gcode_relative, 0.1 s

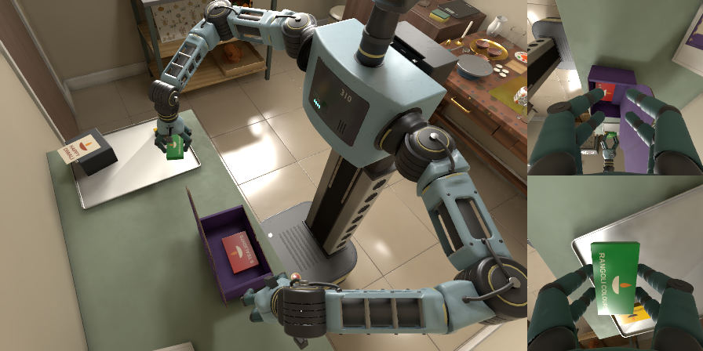R 459 -330 874, 1 0 -100, 94 -34 1, 51, tips 19 -33 131, 19 34 131, -19 34 131, -19 -33 131. L 455 279 1001, 3 -42 -91, 100 6 0, 28, tips 19 22 131, 19 -22 131, -19 -22 131, -19 22 131. Base. Camera 596 433 1723, -33 -49 -81, -87 48 7

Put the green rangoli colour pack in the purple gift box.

T1 G91 G1 X-0.1 Y-0.1 Z11.3 A0.0 B0.0 C0.0 S35.7
